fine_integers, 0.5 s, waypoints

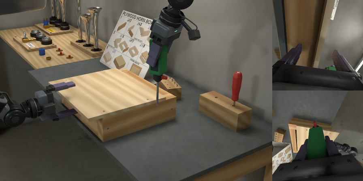R 313 -340 282, -8 33 -94, -97 -25 0, 46. L 184 -55 96, 98 -18 2, -2 0 100, 94. Base. Camera -400 -1047 612, 61 68 -40, 75 -67 0
31256,-33993,28198,-22918,17759,4040,4603,18376,-5507,9582,12690,10614,10870,9400,0,0,0

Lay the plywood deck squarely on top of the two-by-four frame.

31202,-33969,28269,-22918,17823,3976,3647,13000,-4599,9523,10626,12072,8655,9400,18,-18,0
